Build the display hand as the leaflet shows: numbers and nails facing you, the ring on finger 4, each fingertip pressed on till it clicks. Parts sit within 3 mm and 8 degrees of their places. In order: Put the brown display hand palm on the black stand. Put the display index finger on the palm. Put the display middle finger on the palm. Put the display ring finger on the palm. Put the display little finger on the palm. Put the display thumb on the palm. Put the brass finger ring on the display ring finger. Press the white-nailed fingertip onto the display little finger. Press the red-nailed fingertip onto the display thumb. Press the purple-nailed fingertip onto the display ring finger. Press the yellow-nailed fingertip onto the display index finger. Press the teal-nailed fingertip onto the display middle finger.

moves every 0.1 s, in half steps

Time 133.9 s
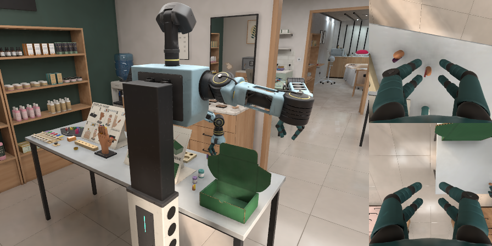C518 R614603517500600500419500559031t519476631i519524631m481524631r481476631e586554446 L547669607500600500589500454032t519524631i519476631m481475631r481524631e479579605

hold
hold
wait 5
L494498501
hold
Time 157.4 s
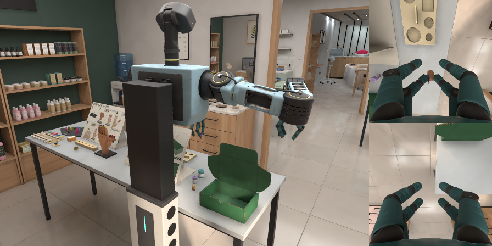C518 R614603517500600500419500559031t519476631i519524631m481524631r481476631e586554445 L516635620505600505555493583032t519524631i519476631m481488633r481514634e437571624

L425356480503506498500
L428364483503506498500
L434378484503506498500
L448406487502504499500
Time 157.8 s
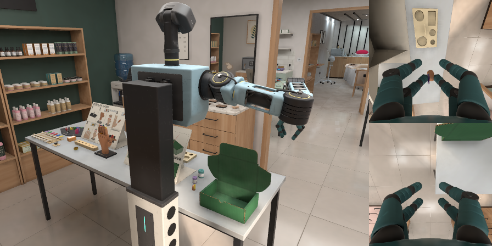C518 R614603516500600500419500559031t519476631i519524631m481524631r481476631e586554446 L504611617508599508558489581032t519524631i519476631m481488633r481514634e424561625

L463434490500504500500
L478462495
L489478497
hold
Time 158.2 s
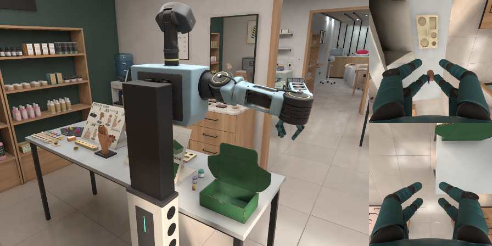C518 R614603517500600500419500559031t519476631i519524631m481524631r481476631e586554446 L500602616509599508559488580032t519524631i519476631m481488633r481514634e420558625

hold
hold
hold
B499502500
B497506500
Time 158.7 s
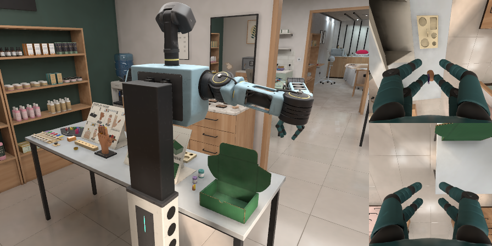C518 R614603517500600500419500559031t519476631i519524631m481524631r481476631e585554446 L499602616508599508559489580032t519524631i519476631m481488633r481514634e420558625

B494513500
B491520500
B488527500
B485534500
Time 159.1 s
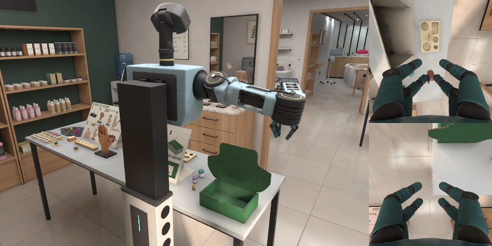C518 R606604518500600500419500559031t519476631i519524631m481524631r481476631e577554447 L491602618508599508559489580032t519524631i519476631m481488633r481514634e411557627

B483541500
B480546500
B478550500
B476555501
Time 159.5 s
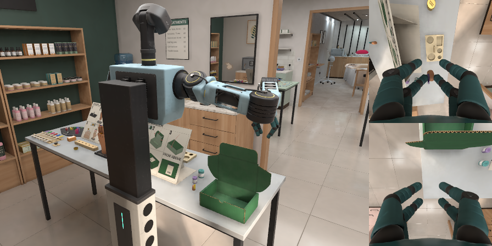C518 R589603522500600500419500559031t519476631i519524631m481524631r481476631e557554452 L474602622508599508559489580032t519524631i519476631m481488633r481514634e392557631

B474559501
B472563500
B471565500
B471567500
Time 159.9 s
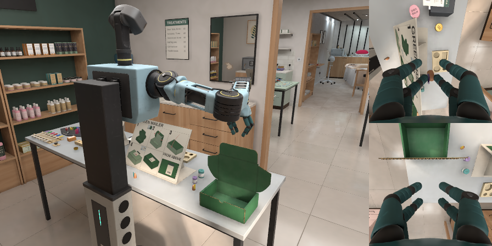C518 R558603529500600500419500559031t519476631i519524631m481524631r481476631e530554458 L443602628508599508559489580032t519524631i519476631m481488633r481514634e364557637

B470568501
B470568501
B470568500
B471567500
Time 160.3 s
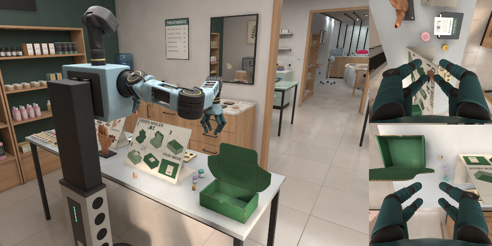C518 R527603536500600500419500559031t519476631i519524631m481524631r481476631e499554465 L412602635508599508559489580032t519524631i519476631m481488633r481514634e333558644

B472564500
B473561501
B475558500
B476554500
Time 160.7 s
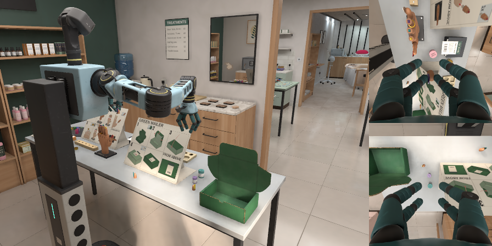C518 R499603543500600500419500559031t519476631i519524631m481524631r481476631e471554471 L384602642508599508559489580032t519524631i519476631m481488633r481514634e305558650

B478549500
B481544501
B484538500
B486532500
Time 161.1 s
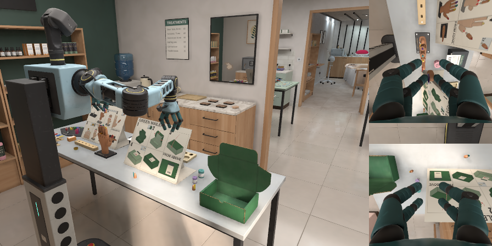C518 R478603547500600500419500559031t519476631i519524631m481524631r481476631e451554476 L364602646508599508559489580032t519524631i519476631m481488633r481514634e285558655

B489525500
B492518500
B495511500
hold
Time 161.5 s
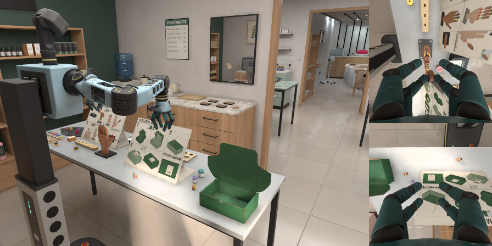C518 R469603549500600500419500559031t519476631i519524631m481524631r481476631e442554478 L355602648508599508559489580032t519524631i519476631m481488633r481514634e276558657

hold
hold
hold
hold
